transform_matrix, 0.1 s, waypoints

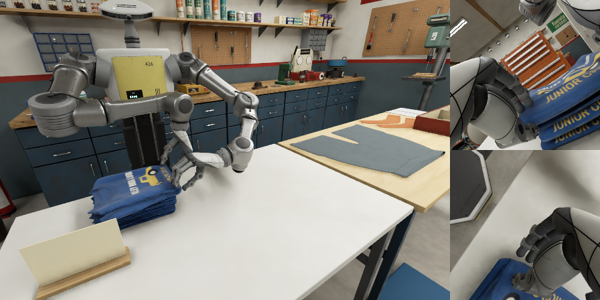R 482 -27 85, -3 -71 -71, 2 71 -71, 25, tips 15 30 134, 25 71 135, 6 72 135, -11 72 132. L 630 -32 87, -3 -70 -71, 2 71 -70, 25, tips 15 -30 134, 25 -71 135, 7 -71 135, -11 -72 131. Base. Camera 1194 -194 450, -79 46 -41, 51 86 -3
right matrix: -0.999 0.025 -0.025 0.482 0.035 0.708 -0.705 -0.027 0.001 -0.705 -0.709 0.085; gripper: 0.025; thumb: 0.015 0.030 0.134; index: 0.025 0.071 0.135; middle: 0.006 0.072 0.135; ring: -0.011 0.072 0.132
left matrix: -0.999 0.023 -0.025 0.630 0.034 0.709 -0.704 -0.032 0.002 -0.705 -0.710 0.087; gripper: 0.025; thumb: 0.015 -0.030 0.134; index: 0.025 -0.071 0.135; middle: 0.007 -0.071 0.135; ring: -0.011 -0.072 0.131
base: 0.000 0.000 0.000

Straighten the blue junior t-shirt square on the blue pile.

right matrix: -0.999 0.031 -0.028 0.482 0.042 0.712 -0.701 -0.005 -0.002 -0.702 -0.712 0.091; gripper: 0.028; thumb: 0.014 0.028 0.134; index: 0.025 0.073 0.135; middle: 0.006 0.073 0.135; ring: -0.011 0.073 0.132
left matrix: -0.999 0.027 -0.024 0.630 0.036 0.712 -0.701 -0.011 -0.002 -0.702 -0.713 0.091; gripper: 0.028; thumb: 0.015 -0.029 0.134; index: 0.025 -0.074 0.135; middle: 0.007 -0.073 0.135; ring: -0.011 -0.073 0.131
base: -0.001 0.000 0.000
